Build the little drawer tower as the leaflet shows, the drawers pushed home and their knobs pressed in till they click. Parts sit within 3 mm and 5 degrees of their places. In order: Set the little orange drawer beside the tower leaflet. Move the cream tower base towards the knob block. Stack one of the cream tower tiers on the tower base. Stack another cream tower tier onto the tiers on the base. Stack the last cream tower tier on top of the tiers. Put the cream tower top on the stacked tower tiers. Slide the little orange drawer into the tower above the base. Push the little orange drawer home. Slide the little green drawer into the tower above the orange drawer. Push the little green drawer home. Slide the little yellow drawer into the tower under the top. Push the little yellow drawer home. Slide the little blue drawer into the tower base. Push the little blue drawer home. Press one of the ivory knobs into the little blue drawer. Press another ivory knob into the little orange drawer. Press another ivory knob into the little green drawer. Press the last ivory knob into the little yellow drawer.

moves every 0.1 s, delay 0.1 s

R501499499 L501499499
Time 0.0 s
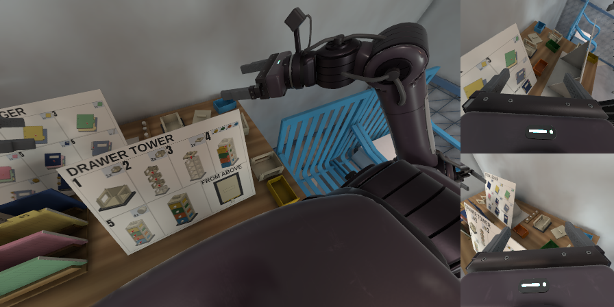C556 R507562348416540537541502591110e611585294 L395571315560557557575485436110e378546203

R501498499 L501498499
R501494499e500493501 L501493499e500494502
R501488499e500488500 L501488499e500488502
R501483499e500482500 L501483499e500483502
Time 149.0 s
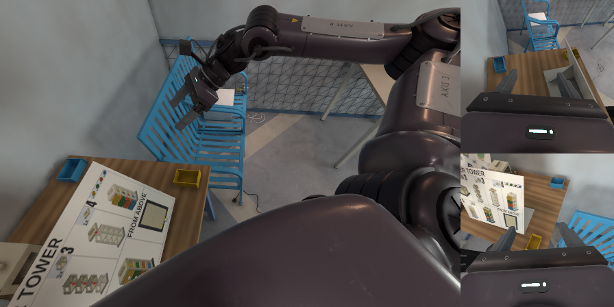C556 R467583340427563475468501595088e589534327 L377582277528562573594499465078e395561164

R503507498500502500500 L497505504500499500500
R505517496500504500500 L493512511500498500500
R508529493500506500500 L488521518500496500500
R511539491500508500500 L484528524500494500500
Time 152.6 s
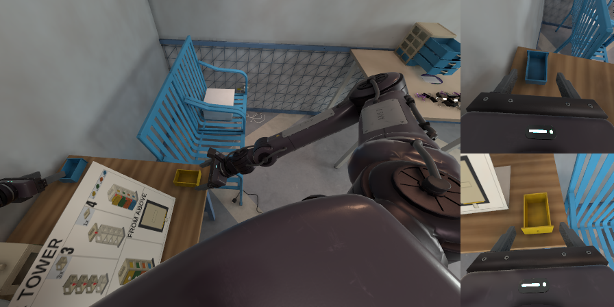C556 R474653327424565507509500600088e587562328 L341641326499564577600500502078e378554217

R495510500
R498505500
R500502499
hold
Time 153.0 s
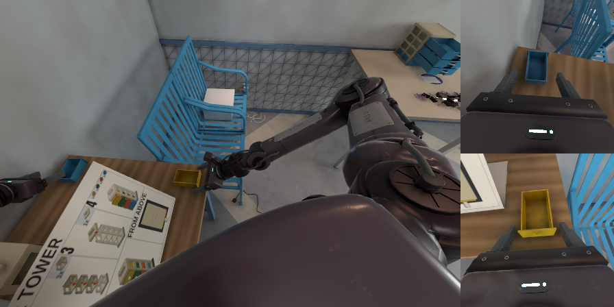C556 R471658328424564507509500600088e583565330 L341641326499564577600500502078e378554217

R501499500500500500460
R502499500500500500460
R502500500500500500460
hold
R501499499500500500460
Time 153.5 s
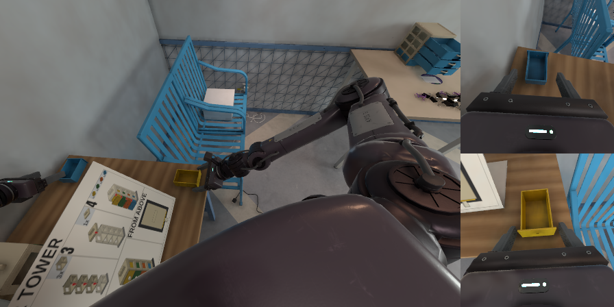C556 R471658328424564507509500600077e583565330 L341640326499564577600500502078e378554217

R501499499500500500490
R501499500500500501490
R501499500500500501490
R501499500500500500500
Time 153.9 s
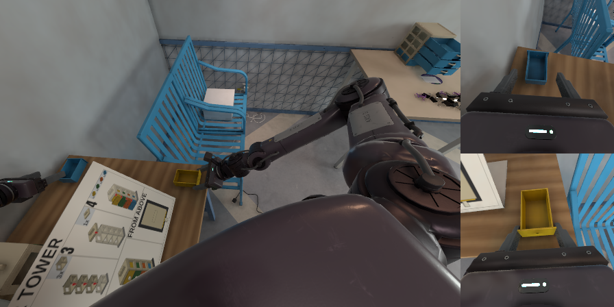C556 R471658328424564507509500600067e583565330 L341641326499564577600500502078e378554217

hold
hold
hold
L501507504
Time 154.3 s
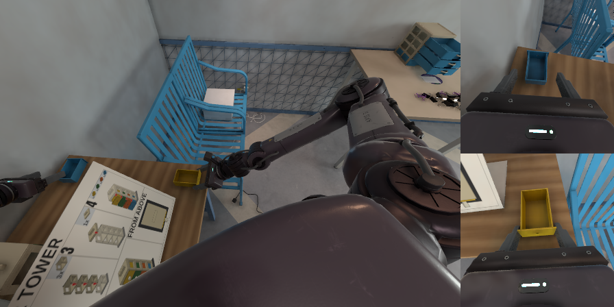C556 R471658328424564507509500600067e583565330 L341641326499564577600500502078e378554217

L501515509
L502522513
L501524515500501500500
L501523513
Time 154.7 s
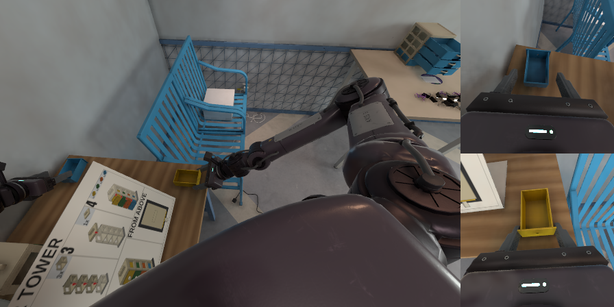C556 R471658328424564507509500600067e583565330 L341648330499564577600500501078e379558223

L501519510
L501514507
L501510505
L501504503
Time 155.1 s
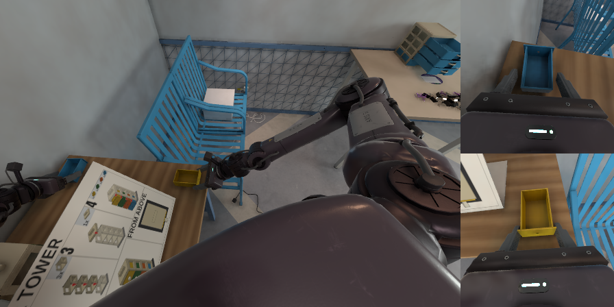C556 R471658328424564507509500600067e583565330 L341657335500564577600500501078e382566231

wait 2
L502499499500500500460
L502499499500500500460
L501499499500500500460
hold
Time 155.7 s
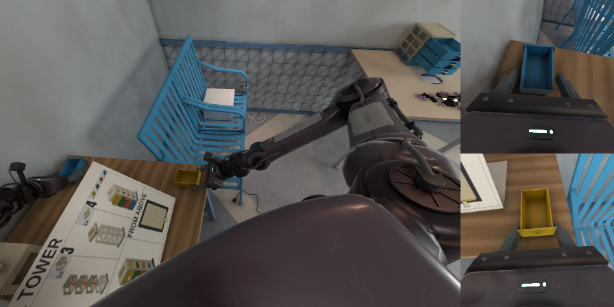C556 R471658328424564507509500600067e583565330 L341658336500564577600500501078e383568233

L502499499500500500460
L502498499500500500460
L501498499500500500490
L501498499500500500490
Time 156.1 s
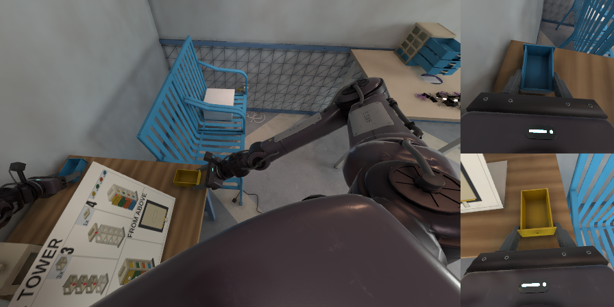C556 R471658328424564507509500600067e583565330 L341658335500564577600500501058e383568233

L501498500500500500490
hold
L502499499
hold
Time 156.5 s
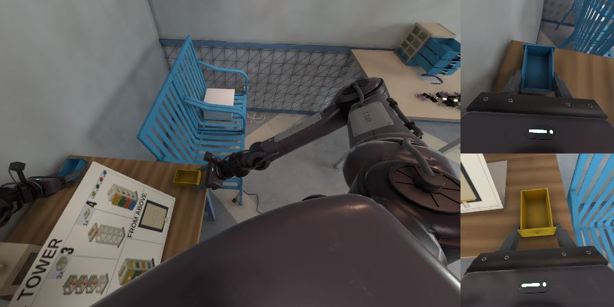C556 R471658328424564507509500600067e583565330 L341657336500564576600499501058e383568233

hold
L501498499
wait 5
L502498499
hold
hold
hold
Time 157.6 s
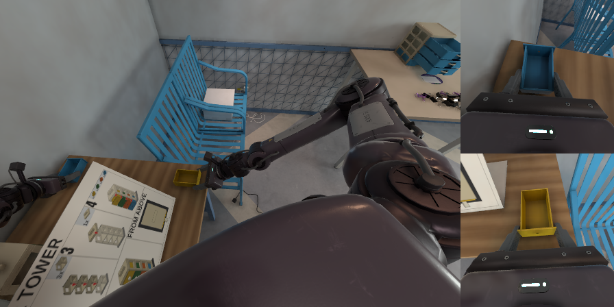C556 R471658328424564507509500600067e583565330 L341657335500564576600499501058e383568233

R501490499 L502489499
R501478499 L502478499
R501464501 L502465494
R501454504500499500500 L504458488
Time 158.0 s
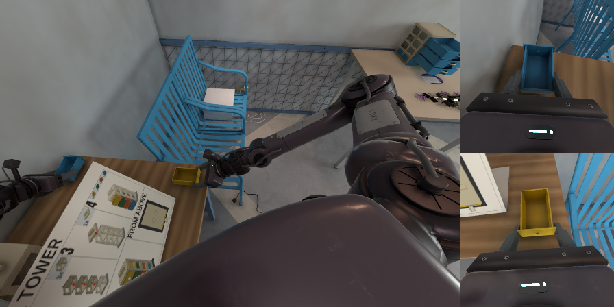C556 R471652328424564507509500600067e585563329 L342651335500564577600499501058e382564230

R500449507500498501500 L507457479500501500500
R500449509500497501500e513477495 L510459472500502500500
R500448511500497501500e511477495 L511461468501502500500
R500448512500497501500e511480495 L511461467501502500500
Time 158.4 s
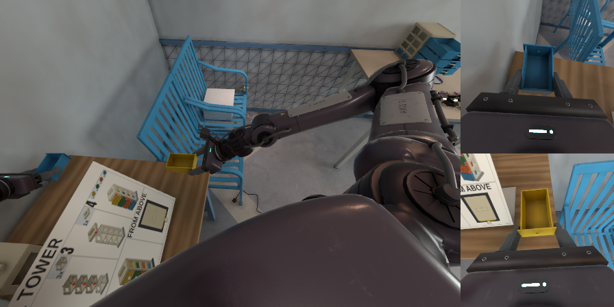C556 R471633331423564505507500600067e592554327 L344635327500564577600500500058e378552215

R501449511500497501500 L511462467500502500500
R501449511500497501500 L511462467500502500500
R500449512500497501500 L511462467500502499500
R500448512500497501500 L511461466501502499500
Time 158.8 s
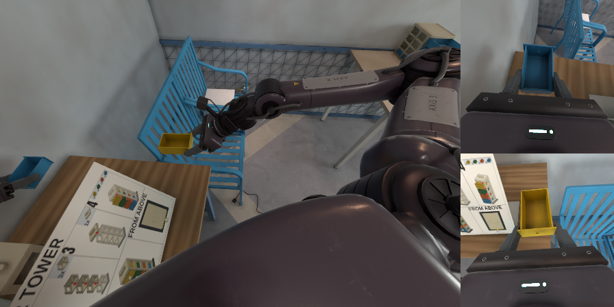C556 R471608337422563502502500600067e597547323 L349618311502563577600500498058e379547195

R500450512500497501500e499484498 L511461466501503500500
R501453511500497501500e499484498 L511461466
R501464508 L511461467500502500500
R501475505500498500500 L511461467500502500500
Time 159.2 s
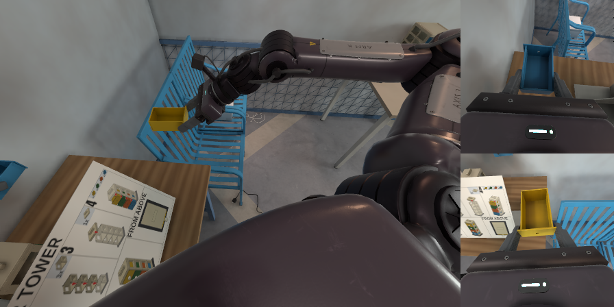C556 R471586342421562498498500600067e598539322 L353600297504562578600500495058e386551177

R501488502 L511463468500502499500
L510466471500502499500
R501500500 L508474477
L506481485500501500500
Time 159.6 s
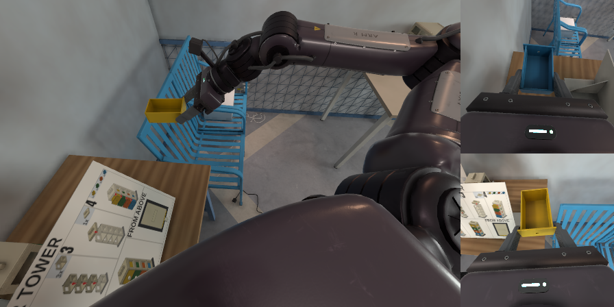C556 R470582343422562497496500600067e598537322 L357585284506562578600500492058e392557168

L503490493
hold
hold
L501499499
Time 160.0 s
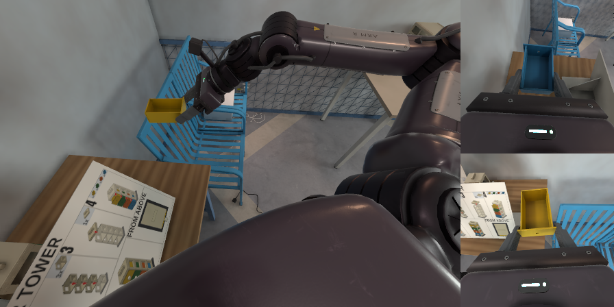C556 R470582343422562497496500600067e598537322 L358582281507562578600500492058e393557166

hold
hold
R502499499
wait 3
B500500503
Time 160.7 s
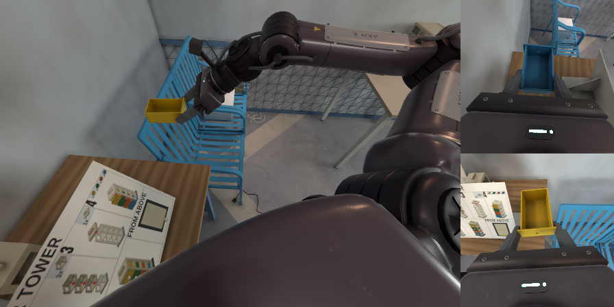C556 R470582343422562497496500600067e598537322 L358582281507562578600500492058e393557166

B501499510
B501498519
B501497528
B501496535
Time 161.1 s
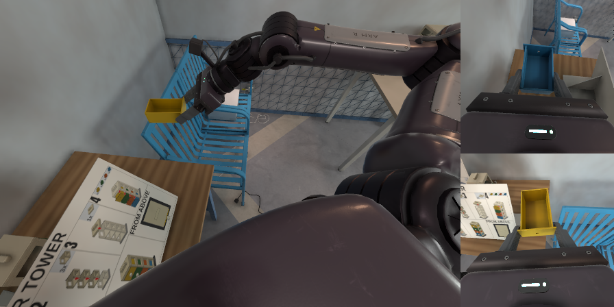C556 R470582343421562497496500600067e599537321 L358582281507562578600500492058e393557167

B502495542
B503495548
B503494555
B503494560
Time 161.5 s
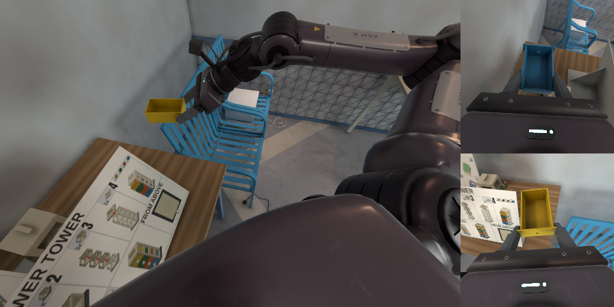C556 R470582343421562497496500600067e599537320 L358581281507562578600500492058e392557168

B503493565
B503493570
B504492574
B504492577
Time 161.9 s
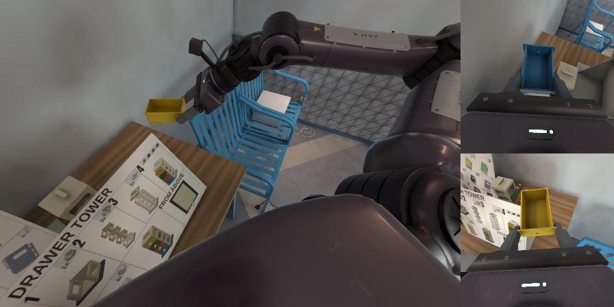C556 R470582343422562497496500600067e600537319 L358582281507562578600500492058e392557169

B504492579
B504492581
B504491582
B504491582
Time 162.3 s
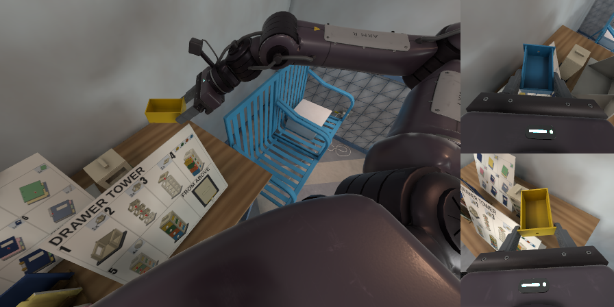C556 R470582343422562497496500600067e598537322 L358582281507562578600500492058e393557166

B505492581
B505492580
B504492578
B503492574
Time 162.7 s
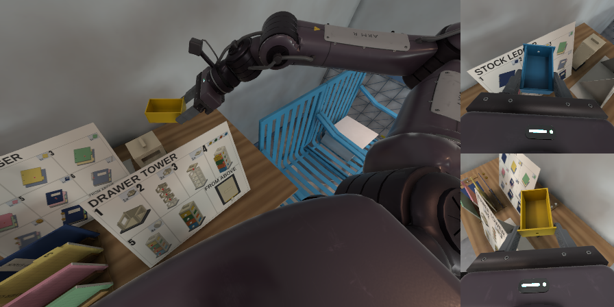C556 R470582343422562497496500600067e600537319 L358582281507562578600500492058e392557169

B503493571
B503493566
B503493561
R502500500 B503494556
